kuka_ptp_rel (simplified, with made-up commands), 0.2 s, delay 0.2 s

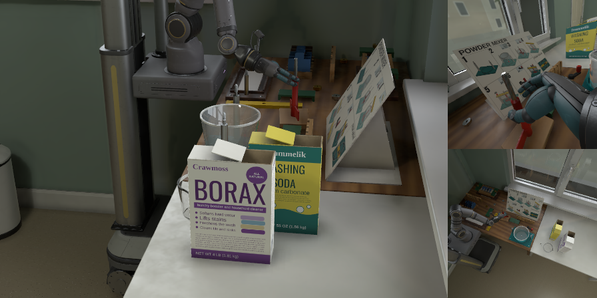R joints 14 20 -38 131 132 49 -74, 451 -260 142, 80 34 -50, 40 -92 0, 40, tips 12 13 104, 18 65 106, 3 66 106. Torso joints 485. Base. Camera 589 -2226 821, -16 89 -42, 99 17 -1

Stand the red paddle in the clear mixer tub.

; hold
